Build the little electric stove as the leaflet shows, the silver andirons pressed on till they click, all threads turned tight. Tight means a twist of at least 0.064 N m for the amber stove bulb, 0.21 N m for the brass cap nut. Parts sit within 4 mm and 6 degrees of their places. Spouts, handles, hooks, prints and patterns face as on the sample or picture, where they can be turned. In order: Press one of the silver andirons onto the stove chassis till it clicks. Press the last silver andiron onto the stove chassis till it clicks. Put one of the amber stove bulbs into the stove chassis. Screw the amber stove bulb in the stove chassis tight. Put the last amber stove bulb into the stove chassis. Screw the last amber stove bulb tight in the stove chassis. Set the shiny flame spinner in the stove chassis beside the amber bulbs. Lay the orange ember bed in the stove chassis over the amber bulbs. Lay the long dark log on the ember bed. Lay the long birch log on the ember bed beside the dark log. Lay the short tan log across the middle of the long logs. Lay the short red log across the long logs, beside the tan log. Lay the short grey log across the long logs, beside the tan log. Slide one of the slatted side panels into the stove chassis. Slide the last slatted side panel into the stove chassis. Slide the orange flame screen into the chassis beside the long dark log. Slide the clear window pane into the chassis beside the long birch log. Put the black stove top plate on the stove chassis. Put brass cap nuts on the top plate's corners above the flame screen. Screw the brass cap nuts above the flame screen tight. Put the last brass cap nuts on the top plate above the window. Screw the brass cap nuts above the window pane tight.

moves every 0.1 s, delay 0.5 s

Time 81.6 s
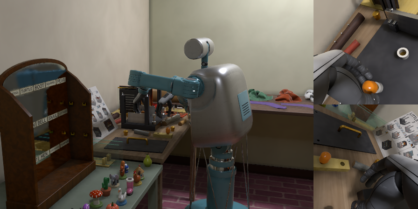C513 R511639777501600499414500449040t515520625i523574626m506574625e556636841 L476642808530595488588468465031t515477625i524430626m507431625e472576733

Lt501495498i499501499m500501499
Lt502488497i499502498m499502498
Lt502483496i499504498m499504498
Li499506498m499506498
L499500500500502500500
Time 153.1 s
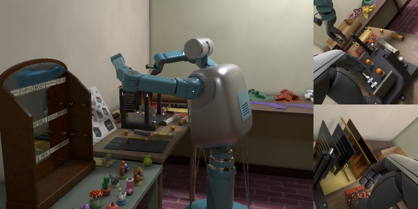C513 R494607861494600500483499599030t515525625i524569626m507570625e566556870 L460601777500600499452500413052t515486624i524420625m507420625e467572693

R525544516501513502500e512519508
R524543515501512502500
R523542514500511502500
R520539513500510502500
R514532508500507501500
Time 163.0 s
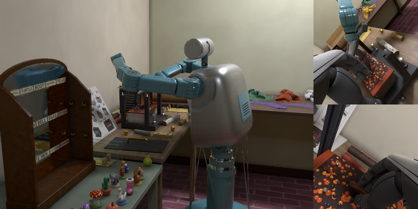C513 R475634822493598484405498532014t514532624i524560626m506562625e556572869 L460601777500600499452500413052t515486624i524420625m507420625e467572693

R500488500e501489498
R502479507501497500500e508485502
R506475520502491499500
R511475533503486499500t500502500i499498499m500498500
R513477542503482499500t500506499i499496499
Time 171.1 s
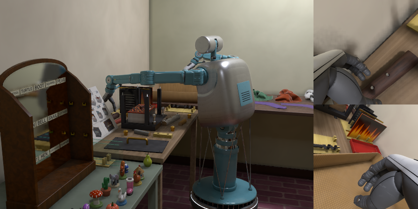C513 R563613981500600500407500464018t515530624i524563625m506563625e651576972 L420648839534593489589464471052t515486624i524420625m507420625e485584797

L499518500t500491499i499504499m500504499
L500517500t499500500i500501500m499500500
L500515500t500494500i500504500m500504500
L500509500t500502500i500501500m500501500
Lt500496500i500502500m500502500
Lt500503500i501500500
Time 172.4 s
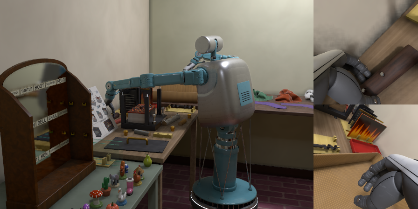C513 R563613981500600500407500464018t515530624i524563625m506563625e651576972 L419658839534593489589464471039t515480624i524425625m506425625e485589800

Lt501483496i499508499m500506498
Lt501482495i499509498m500507497
Lt501482495i499510498m500509497
Lt501483496
hold
hold
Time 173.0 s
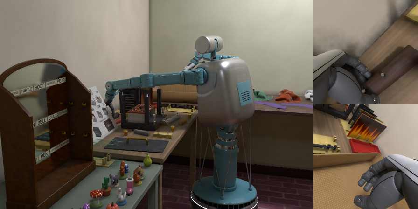C513 R563613981500600500407500464018t515530624i524563625m506563625e651576972 L419658839534593489589464471033t515477624i524429625m506429625e485589800

hold
L500492500
L502483500
L511474500500496500500
L522470499500492500500
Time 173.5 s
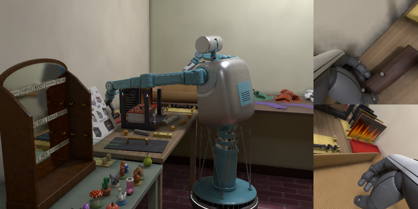C513 R563613981500600500407500464018t515530624i524563625m506563625e651576972 L419658839534593489589464471031t515475624i524430625m507430625e485589800

L526465503500490500500e504477473
L525464509500491500500
L519475510500494500500
L513489507500496499500
L506498503
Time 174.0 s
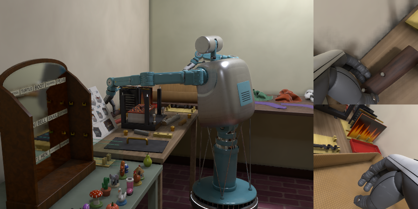C513 R563614981500600500407500464018t515530624i524563625m506563625e651576972 L422650839534593490590464475030t515475624i524430625m507430625e485586796

hold
L501500501500500500500
L500499500
hold
hold
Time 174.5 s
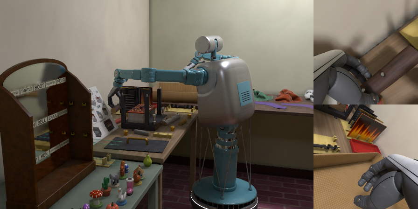C513 R563614981500600500407500464018t515530624i524563625m506563625e651576972 L432638843535593494592464486030t515475624i524430625m507430625e487578787

hold
R500496500e500502500 L500496500e501502499
R501489499e499501499 L501489500e502501499
R501482499e498497498 L501481500e504497500
R501476499e497492498 L501475500501500501500e504493502
R501473500501500500500e496490497 L500473499e505490503
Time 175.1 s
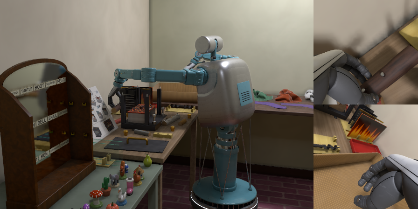C513 R563613981500600500407500464018t515530624i524563625m506563625e651576972 L433638843535593494592464486030t515475624i524430625m507430625e487578787

R500473500e496487497 L500473499e505487505
R500476500e497485496 L500475500e505485506
R500477500e497484496 L500476501e505484507
R500477500e496484496 L500476500e505483507
R500477500e496483496 L500477500t503483495e505482506
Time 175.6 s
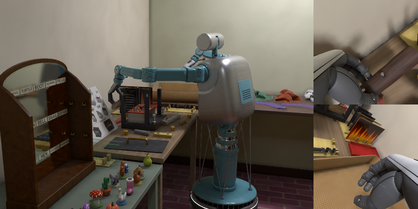C513 R563606981500600500407500463018t515530624i524563625m506563625e650575972 L433631843535594495593465486030t515475624i524430625m507430625e488577787

R500477501e496484496 L500478500e505483507
R499478500e495484496 L500478500e505483508
R499478500e495484496 L500477501e505483508
R500479500e495485496 L500478500e505483508
R500479501e495486496 L500480500499500500500e505484509
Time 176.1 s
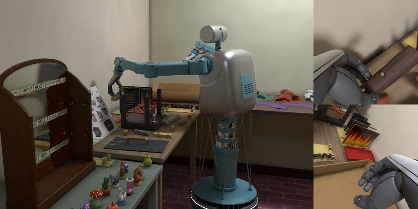C513 R563593981500600501407500463018t515530624i524563625m506563625e648567970 L433617843535594495593465486030t515475624i524430625m507430625e490569790

R499483501499500500500e494489496 L500483500e505486510
R499489501e494493495 L499489501e505490510
Re495500497 Le504498507
Lt501483496m499508498
hold
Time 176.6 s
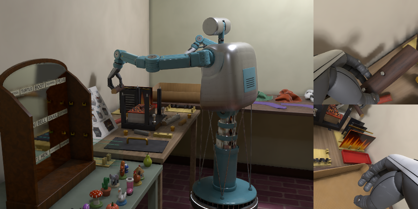C513 R563581981500600501407500463018t515530624i524563625m506563625e646558968 L433606843535594495593465486030t516475624i524430625m507430625e493560794

L500498500500500500500
hold
hold
L505496496
L511494491500501500500
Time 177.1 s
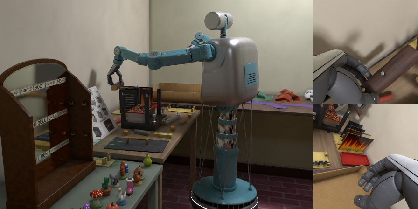C513 R563577981500600499407500463018t515530624i524563625m506563625e643556966 L433601843535594494592465486030t516475624i524430625m507430625e495557798

L521499482500502499500
L531505474500503499500
L538507469500505499500
L541505470500507499500
L545504476500506499500
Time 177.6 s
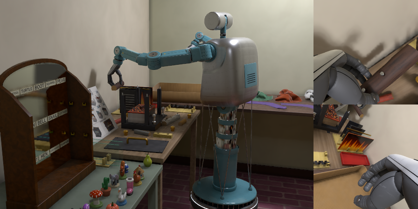C513 R563576981500600500407500463018t515530624i524563625m506563625e643556966 L433601843535594494592465486030t516475624i524430625m506430625e495557796

L546508483501504499500t500483495
L539520489501503499500
L528532493500502499500
L517539496
L509538498
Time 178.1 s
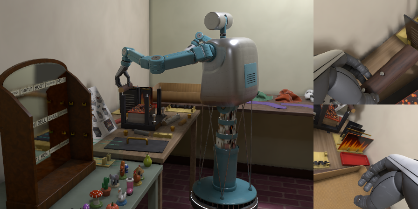C513 R563576981500600500407500463018t515530624i524563625m506563625e643556966 L449602830535593492591464479030t516475624i524430625m506430625e500561773

L503530499
L501520500
L500513500
L500509500
hold
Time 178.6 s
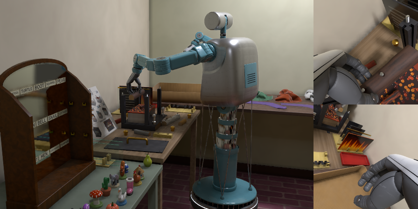C513 R563576981500600500407500463018t515530624i524563625m506563625e643556966 L467614824535593490590464475030t515475624i524430625m506429625e507561758

L500501500
hold
hold
L500502501500501501500
L500504501500501502500
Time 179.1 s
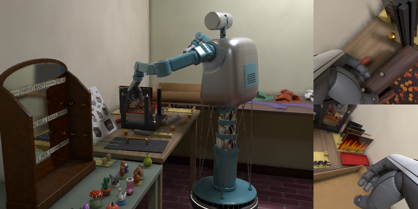C513 R563576981500600500407500463018t515530624i524563625m506563625e643556966 L467625824535593490590464475030t515475624i524430625m506429625e508564758

L500505501500500502500
L499505501500500502500
L500505501e500499499
L500506500e500499499
L500505500e500499500
L500506500
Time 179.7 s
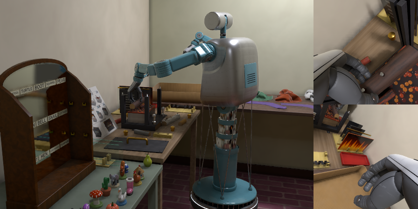C513 R563576981500600500407500463018t515530624i524563625m506563625e643556966 L467627824533594490590465474030t515475624i524430625m506429625e508565758

L500506500
L500506500
hold
L500501500
hold
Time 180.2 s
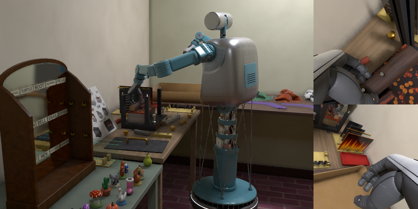C513 R563576981500600500407500463018t515530624i524563625m506563625e643556966 L467630825532594490591467474030t515475624i524430625m506429625e508565758

hold
Lt501487498i500507499m500507498
Lt500496499i500502499m500502499
Lt500501500i500499500m500499500
Li500498500m500498500
Lt500501500i500498500m500498500
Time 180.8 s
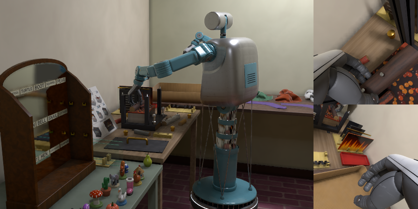C513 R563576981500600500407500463018t515530624i524563625m506563625e643556966 L467632825532594490591467474030t515475624i524430625m506429625e508566759

Lt500502500i500498500m500498500
Lt500504500i500496500m500496500
Li500497500m500497500
Lt500503500
hold
L500498500t501503500i500498500m500498500
L500491500t501504500i500497500m500497500
L501482500501501500500t501500500i500501500m500501500
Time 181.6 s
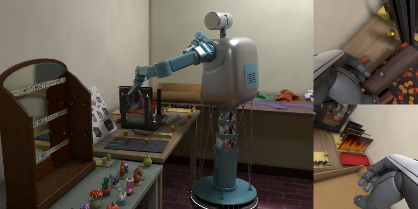C513 R563576981500600500407500463018t515530624i524563625m506563625e643556966 L467632824532594490591466474038t515479624i524426625m506426625e508566759

L505472500500507500500t500499500m500502500
L509467499500514500500i500502500
L514473500500521500500
L518485499500526500500
L520495499499528499500
L520499499499528499500
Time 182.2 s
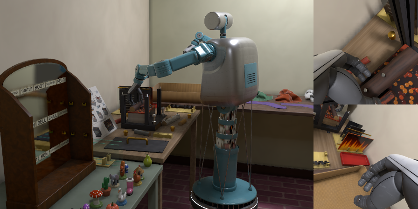C513 R563576981500600500407500463018t515530624i524563625m506563625e643556966 L467628825532594490590467473046t515484624i524422625m506422625e508564758

L520502500500528499500
L520504499500529500500
L521506499500529500500
L521506498500528499500
L521507499500528499500
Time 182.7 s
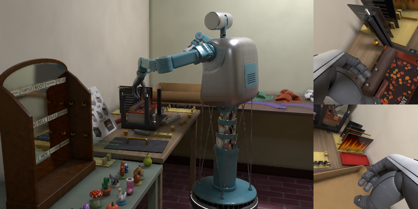C513 R563576981500600500407500463018t515530624i524563625m506563625e643556966 L475617824525594479574467442043t515482624i524424625m506424625e509558753

L521507499499529499500
L521507498499529500500
L521507498500528500500
L521507498500528499500
L522507498500528499500
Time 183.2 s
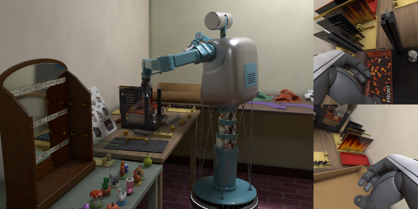C513 R563576981500600500407500463018t515530624i524563625m506563625e643556966 L485619823512594468536466413043t515482624i524424625m506424625e511556750

L525507500500529500500
L526506501499529500500
L523505503499528500500
L519503504500528500500
L517502505500528500500
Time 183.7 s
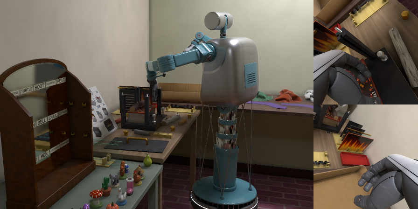C513 R563576981500600500407500463018t515530624i524563625m506563625e643556966 L495623822495594466488466407043t515482624i524424625m506424625e512557749

L516501505500528500500e494507511
L514501505499528500500
L513501505499529500500
L513501504500529500500
L513501504500528500500
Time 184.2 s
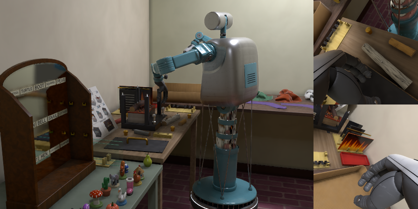C513 R563576981500600500407500463018t515530624i524563625m506563625e643556966 L506626823478594472444465425043t515482624i524424625m506424625e511560751

L513502504500528500500
L512504505500528500500
L512506504499528500500
L512509504499528501500
L512514504500528501500
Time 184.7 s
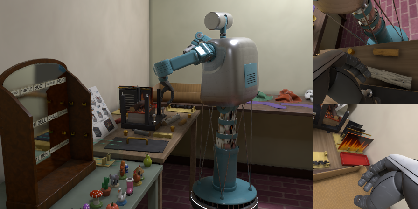C513 R563576981500600500407500463018t515530624i524563625m506563625e643556966 L514626827467593487414464463043t515482624i524424625m506424625e508565757

L511520504500527500500
L510530504500523500500
L507537503500518500500
L504534501500510500500
L502525500500504500500
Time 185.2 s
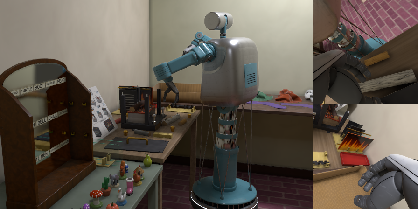C513 R563576981500600500407500463018t515530624i524563625m506563625e643556966 L520629829464593504407464510043t515482624i524424625m506424625e506570764

L501514500
hold
hold
hold
hold
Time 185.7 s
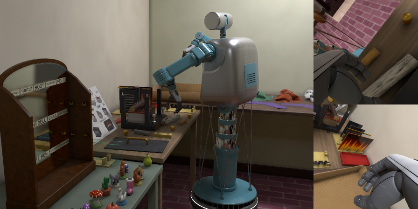C513 R563576981500600500407500463018t515530624i524563625m506563625e643556966 L524644832468593517417464543043t515482624i524424625m506424625e507579770

hold
hold
L499499499
hold
L500500500
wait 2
L500506501
L499512501
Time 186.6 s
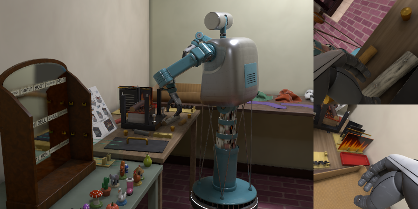C513 R563576981500600500407500463018t515530624i524563625m506563625e643556966 L524647832468593517418464543043t515482624i524424625m506424625e508580770

L500517501
L500519500499500500500
L500518500
L500515500
hold
L500503500
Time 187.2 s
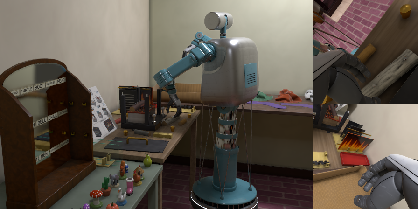C513 R563576981500600500407500463018t515530624i524563625m506563625e643556966 L524651832468593517417464543043t515482624i524424625m506424625e508581771

hold
L500500500t500496500i500505500m500505500
hold
Lt500496500i500505500m500505500
Lt500496500i500505500m500505500
